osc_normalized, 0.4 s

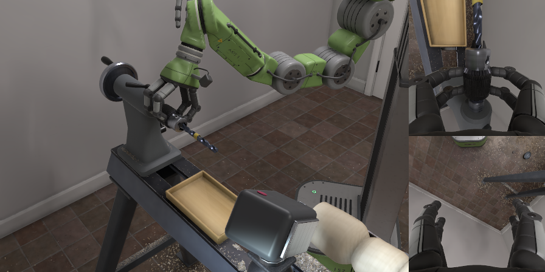R 645 78 1152, 0 0 -100, 0 100 0, 126, tips 18 -74 147, 18 74 147, -18 74 147, -18 -74 147. L 514 664 1115, 25 49 -84, 47 69 54, 38, tips 19 28 130, 18 -27 129, -18 -27 129, -18 27 130. Camera 169 1418 1649, 26 -77 -58, -96 -29 -4

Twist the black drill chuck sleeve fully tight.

[0.000, -0.001, 0.000, 0.000, 0.000, 0.000, -1.00, 0.000, 0.000, 0.000, 0.000, 0.000, 0.000, 0.000, 0.000, 0.000, 0.000, 0.000, 0.000, 0.004, 0.007, 0.013, 0.368, -0.253, -0.008, 0.63, 0.000, 0.000, 0.000, 0.000, -0.004, 0.010, 0.000, 0.000, 0.000, 0.000, 0.000, 0.000]
